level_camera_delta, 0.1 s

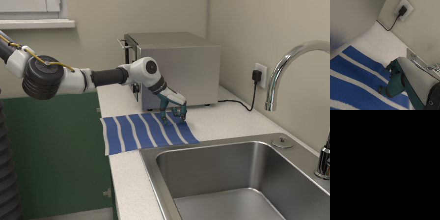R 32 440 1054, 0 100 0, 97 0 23, 27, tips 15 18 124, 15 76 125, 6 43 73, -10 40 66, -22 40 59. Camera 1377, 0 35 94, 100 0 0

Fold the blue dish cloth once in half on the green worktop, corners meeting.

R500500500501500500502t500499500i500501500m500500500r500500499l500500501
